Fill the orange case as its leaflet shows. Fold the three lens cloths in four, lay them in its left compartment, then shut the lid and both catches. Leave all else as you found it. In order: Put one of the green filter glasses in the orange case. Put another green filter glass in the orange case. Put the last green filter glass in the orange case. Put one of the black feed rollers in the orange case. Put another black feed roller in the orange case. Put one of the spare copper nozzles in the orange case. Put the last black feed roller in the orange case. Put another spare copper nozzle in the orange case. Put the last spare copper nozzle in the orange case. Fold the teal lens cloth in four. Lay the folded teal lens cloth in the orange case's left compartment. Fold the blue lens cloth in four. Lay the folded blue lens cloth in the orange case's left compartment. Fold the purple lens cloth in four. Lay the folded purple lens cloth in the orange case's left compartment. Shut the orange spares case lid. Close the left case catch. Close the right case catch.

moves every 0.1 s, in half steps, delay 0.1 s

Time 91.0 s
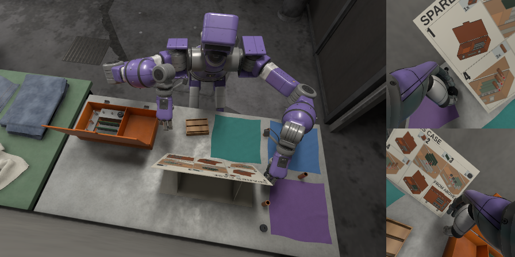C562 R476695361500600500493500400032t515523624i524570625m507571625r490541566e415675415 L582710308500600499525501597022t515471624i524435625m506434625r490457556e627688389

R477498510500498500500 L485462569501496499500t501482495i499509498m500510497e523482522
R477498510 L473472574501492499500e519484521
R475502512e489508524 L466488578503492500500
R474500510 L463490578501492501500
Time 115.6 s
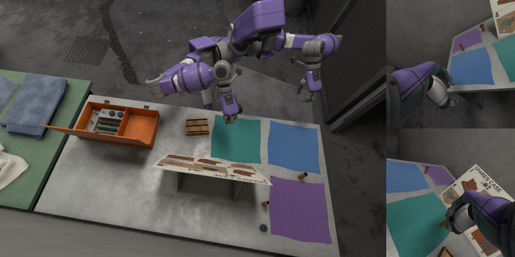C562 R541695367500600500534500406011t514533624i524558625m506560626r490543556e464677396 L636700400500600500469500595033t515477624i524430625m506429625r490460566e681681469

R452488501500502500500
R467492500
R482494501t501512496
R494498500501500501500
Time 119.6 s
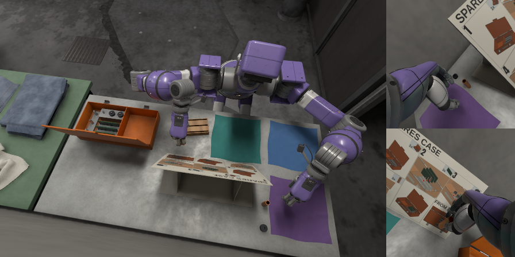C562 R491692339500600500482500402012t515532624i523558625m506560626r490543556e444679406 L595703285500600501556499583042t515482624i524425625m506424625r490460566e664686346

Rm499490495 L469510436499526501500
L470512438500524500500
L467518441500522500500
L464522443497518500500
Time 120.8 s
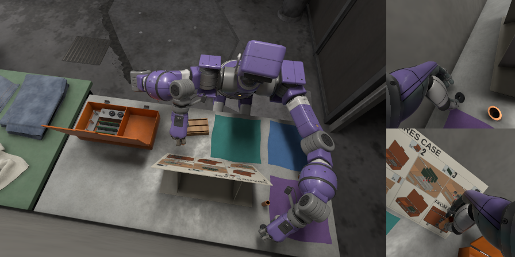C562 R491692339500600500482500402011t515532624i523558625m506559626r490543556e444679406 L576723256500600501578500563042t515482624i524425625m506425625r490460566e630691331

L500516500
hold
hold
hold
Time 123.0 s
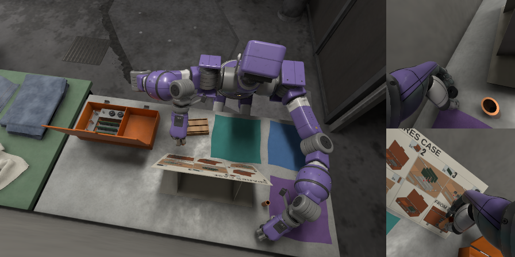C562 R491692340500600500482500402012t514532625i523558625m506559626r490543556e444679406 L576734256500600500578500563042t515482624i524425625m506425625r490460566e633698332

hold
Lt500493500i500505500m500506500
Lt500488500i500510500m500511500
Lt500488500i500511500m500512500
Rt501513496 Lt500494500i500510500m500505500
Lt500500499i500499500
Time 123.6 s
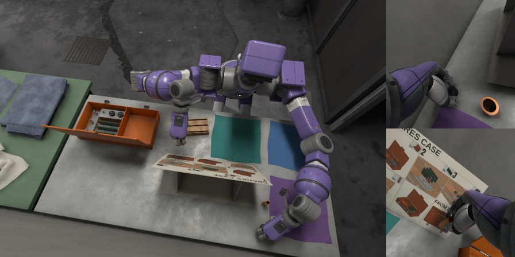C562 R491692340500600500482500402012t514532625i523558625m506559626r490543556e444679406 L576734256500600500578500563025t515473625i524433625m506433626r490460566e633698332

Lt500492498i499501500m500504498
Lt501484495i499504498m500508496r500500497
Lt502479494i499508498m500510496
Lt501481494i499508497r500500497
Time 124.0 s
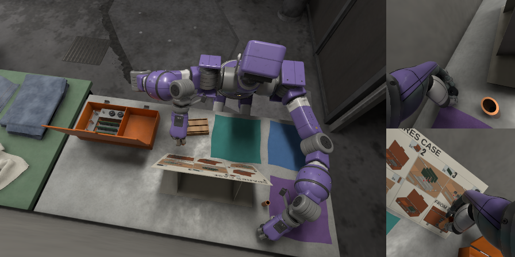C562 R491692340500600500482500402011t515532624i523558625m506559626r490543556e444679406 L576734256500600500578500563024t515473624i524434625m506434626r490460566e633698332

Lt501481494i498509497m500510496r500500497
hold
Lr500500497
hold
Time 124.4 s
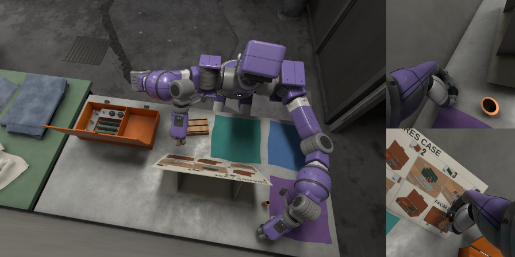C562 R491692339500600500482500402011t515532624i523558625m506559626r490543556e444679406 L576734256500600500578500563022t516471624i524434625m506434625r490460561e633698332

Li499508498r500499497
hold
hold
L500486500r500499499
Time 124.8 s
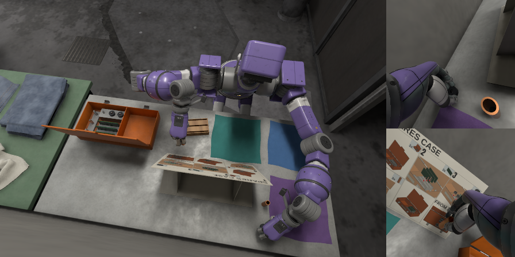C562 R491692339500600500482500402011t515532624i523558625m506559626r490543556e444679406 L576734256500600500578500563022t516471624i524434625m506434625r490459558e633698332

L501470499
L501450499
L501438501r500499499
L508426509
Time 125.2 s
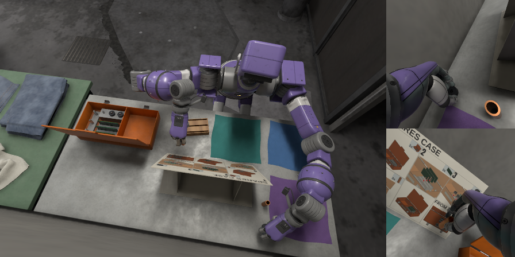C562 R491692339500600500482500402011t515532624i523558625m506559626r490543556e444679406 L576726256500600500578500563022t516471624i524434625m507434625r490458557e633695332

L519426518501498499500e520462506
L536430533501496499500e546468515
L546440547500494500500e569478521
L550450557500490500500
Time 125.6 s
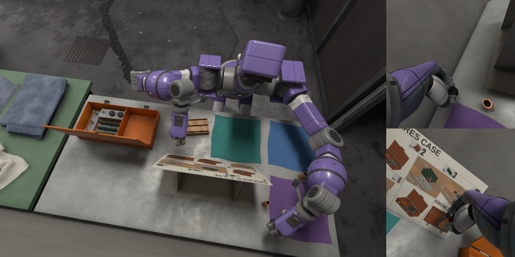C562 R491692339500600500482500402011t515532624i523558625m506559626r490543556e444679406 L582712261500600500576500565022t516471624i524434625m507434625r490457556e637688333

L547458563503486500500
L541466568501480501500
L537476575501472501500
L534484578501468499500
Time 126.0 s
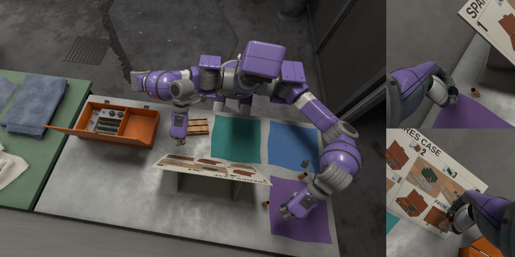C562 R491692339500600500482500402011t515532624i523558625m506559626r490543556e444679406 L590704273500600499570500572022t516471624i524434625m507434625r490457556e653686339

L531484580501466499500t500482495i499509498
L524486582503468500500
L515490584501470501500e540486534
L499494585501470501500
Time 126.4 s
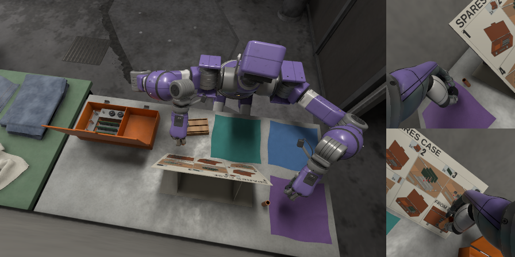C562 R491692340500600500482500402011t515532624i523558625m506559626r490543556e444679406 L597700292500600500548500588022t515471624i524435625m507434625r490457556e665685348

L487498586503470500500
L481500580501474499500
L482500571501478499500
L485500555503484500500
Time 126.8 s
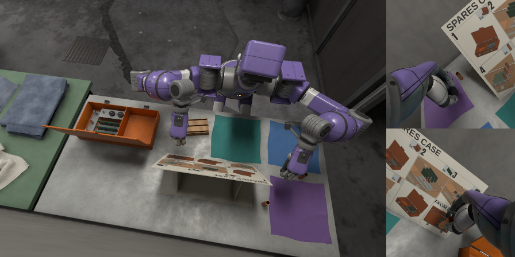C562 R491692339500600500482500402011t515532624i523558625m506559626r490543556e444679406 L595700309500600499529501596022t515471624i524435625m507434625r490457556e669682351

L491500538503488500500
L495500518
L498500507500498500500
hold
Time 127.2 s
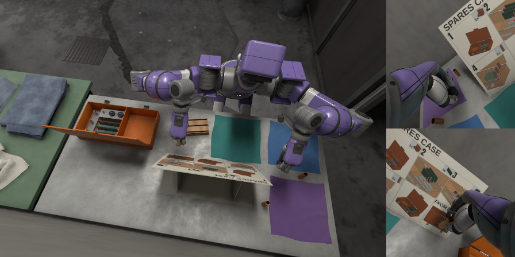C562 R491692340500600500482500402011t515532624i523558625m506559626r490543556e444679406 L593700316500600500522500597022t515471624i524435625m507434625r490457556e668681350

hold
hold
B499498499
B499495497
B498492494
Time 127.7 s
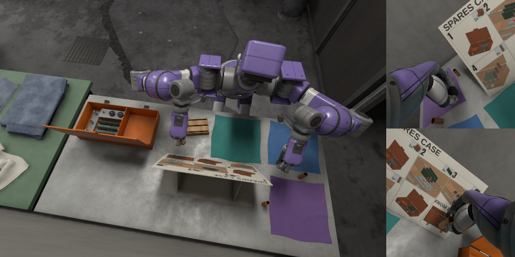C562 R491692340500600500482500402011t515532624i523558625m506559626r490543556e444679407 L593700316500600500522500597022t515471624i524435625m507434625r490457556e668681351

B497489491
B496485488
L499498501 B496481486
B495478484
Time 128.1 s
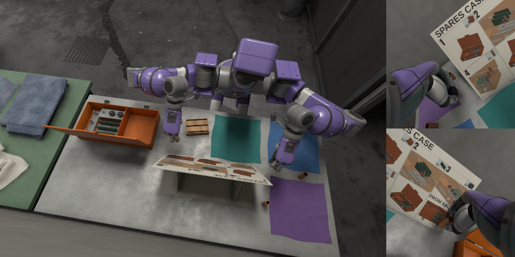C562 R483692344500600500479500402011t515532624i523558625m506559626r490543556e439679411 L584700318500600500525500597022t515471624i524435625m507434625r490457556e661681350

B494476482
B493474480
B493472479
B492469477
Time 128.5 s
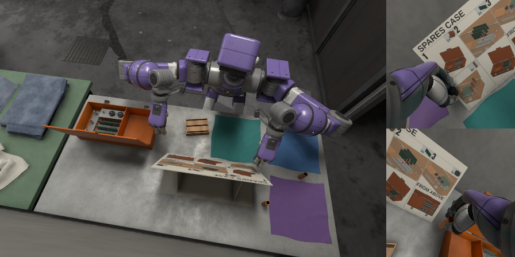C562 R468692353500600500474500403011t515532624i523558625m506559626r490543556e428679422 L567700321500600500531500595022t515471624i524435625m507434625r490457556e647681349

B491466475
B491464473
Lt502481494m499510497 B491464473
B490463471
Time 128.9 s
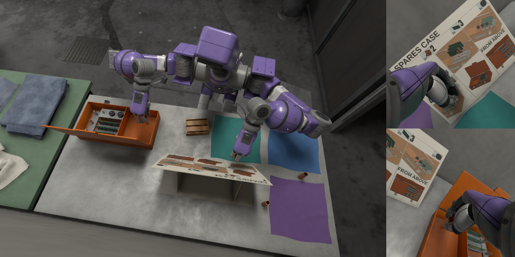C562 R451692365500600500468500405011t515532624i523558625m506559626r490543556e414679438 L547700327500600500537500593022t515471624i524435625m507434625r490457556e627681349

B490462471
B490461471
B490460471
B490460469
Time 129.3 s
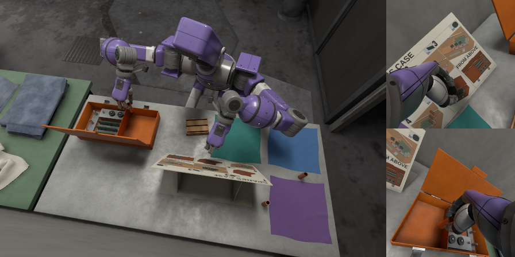C562 R427692384500600500459500409011t515532624i523558625m506559626r490543556e399679458 L519700337500600500545500589022t516471624i524435625m506434626r490457556e603681351

B489460469
B489461470
B490462471
L500500500 B491463473
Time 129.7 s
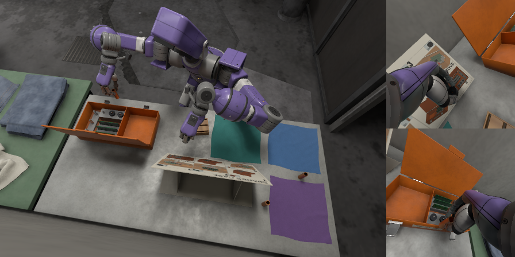C562 R406692405500600500451500413011t515532624i523558625m506559626r490543556e386679481 L494700349500600500553500585022t516471624i524435625m506434626r490457556e579681356

B491463473
B491466474
B492468475
B493470477
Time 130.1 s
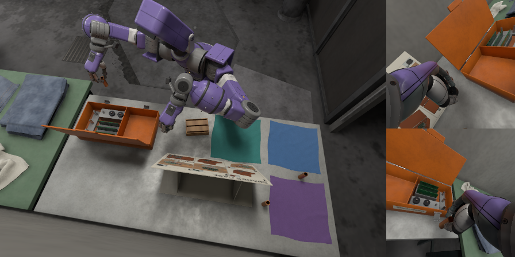C562 R392692421500600500445500417011t515532624i523558625m506559626r490543556e375679501 L475700359500600500559500581022t516471624i524435625m506434626r490457556e558681361

Lt500481494i498509497 B493472479
B493475481
B494478484
B495480485
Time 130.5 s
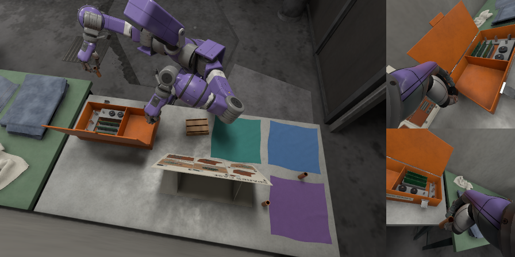C562 R379692439500600500439500421011t515532624i523558625m506559626r490543556e368679518 L458700371500600500564500576022t515471624i524435625m506434626r490457556e542681367

B496483488
B497487490
B498490493
B499494495
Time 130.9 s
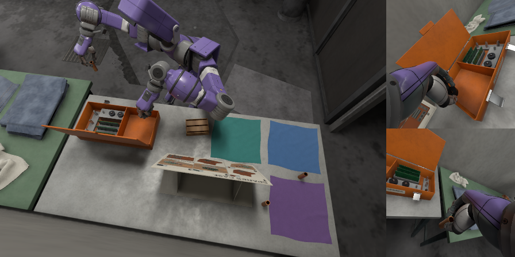C562 R373692447500600500437500423011t515532624i523558625m506559626r490543556e364679529 L450700377500600500567500574022t515471624i524435625m506434626r490457556e532681371

hold
hold
hold
hold
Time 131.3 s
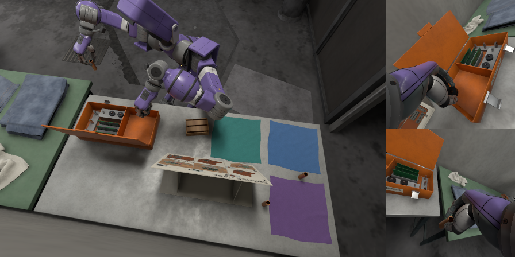C562 R372692449500600500436500423011t515532624i523558625m506559626r490543556e363679531 L448700379500600500567500574022t515471624i524435625m506434626r490457556e530681372

hold
L489500502
Rm500492497 L477502505
L464504508
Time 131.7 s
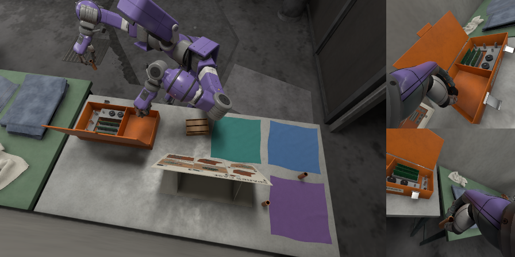C562 R372692449500600500436500423011t515532624i523558625m506559626r490543556e363679531 L447700379500600500567500574022t515471624i524435625m506434626r490457556e529681372

L451506512
L440508515
L433508516500502500500
L430508516
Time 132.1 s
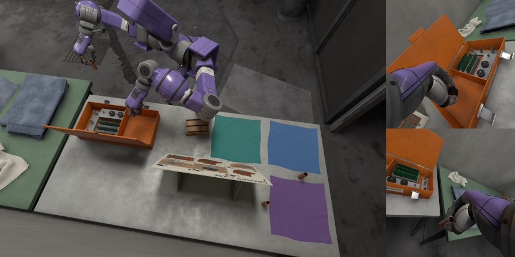C562 R372692449500600500436500423011t515532624i523558625m506560626r490543556e363679531 L436701382500600500568500574022t515471624i524435625m506434626r490457556e519680370

L431508517
L429508517e433490507
L429508517499502501500
L429508517
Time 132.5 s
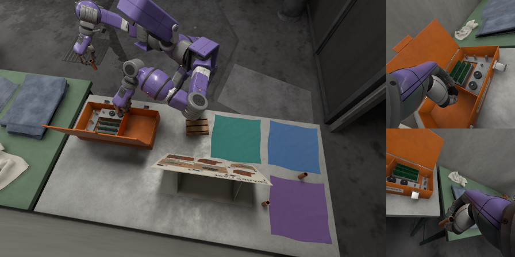C562 R372692449500600500436500423011t515532624i523558625m506560626r490543556e363679531 L421703385501600500568499573022t515471624i524435625m506434626r490457556e504679371

L429508517
L430508516
L429508517
L431508517
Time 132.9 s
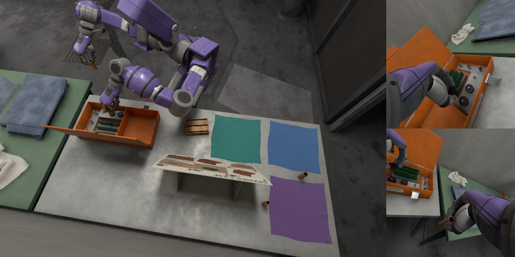C562 R372692449500600500436500423011t515532624i523558625m506560626r490543556e363679531 L405705388501600500569499573022t515471624i524435625m506434626r490457556e489679374

L431510517
L436516516499502501500e448496526
L444524513
L460534510
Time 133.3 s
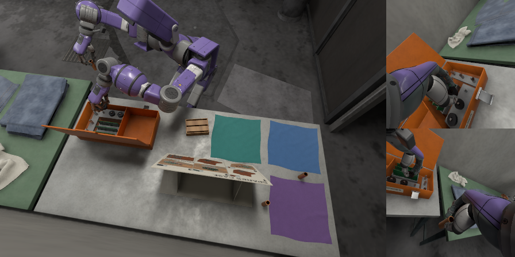C562 R372692449500600500436500423011t515532624i523558625m506560626r490543556e363679531 L391708392501600500569500572022t515471624i524435625m506434626r490457556e477678380

L476542506
L486538502
L490528501
L496514501
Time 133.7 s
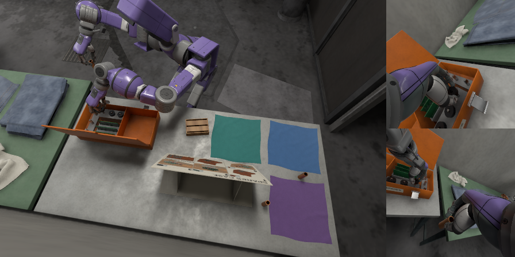C562 R372692449500600500436500423011t515532624i523558625m506560626r490543556e363679531 L386715393500600500569500572022t515471624i524435625m506434626r490457556e472682382

Rm500491495
hold
L500500500
L500500500
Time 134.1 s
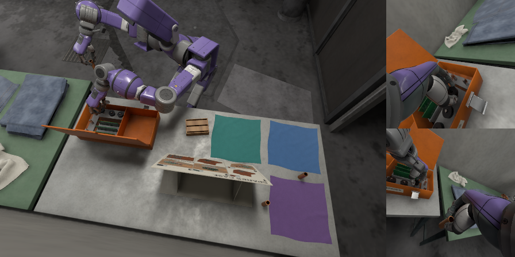C562 R372692449500600500436500423012t515532624i523558625m507560626r490543556e363679531 L386717393500600499569500572022t515471624i524435625m506434626r490457556e472683382

hold
Lt500482494
hold
hold
L500500500
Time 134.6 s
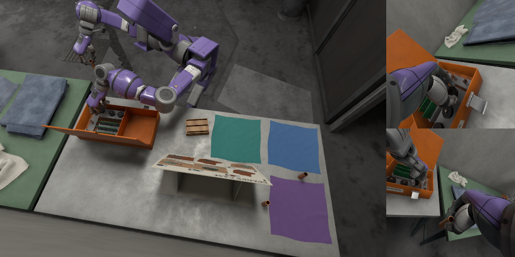C562 R372692449500600500436500423012t515532624i523558625m507560626r490543556e363679531 L386717393500600499569500572022t515471624i524435625m506434626r490457556e472683382

L500502500
L500504500
L501506499
L501508499
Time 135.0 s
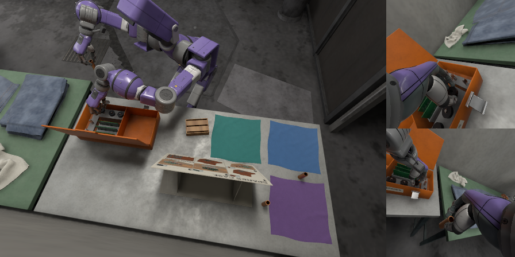C562 R372692449500600500436500423012t515532624i523558625m507560626r490543556e363679531 L386717393500600499569500572022t514471624i524435625m506434626r490457556e472683382

L500508500
L500508500
L500508500
L500508500
